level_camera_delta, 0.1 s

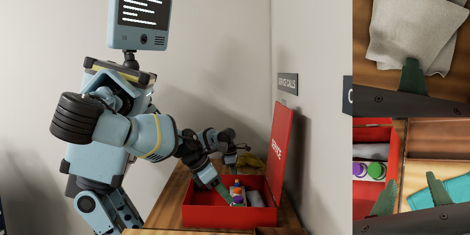R 128 367 780, 58 81 7, 9 2 -100, 49. L 251 507 1251, 16 99 -3, -28 2 -96, 0. Base. Camera 1285, -1 16 99, 100 6 0

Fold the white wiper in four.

R500500500 L497490499 B500500500
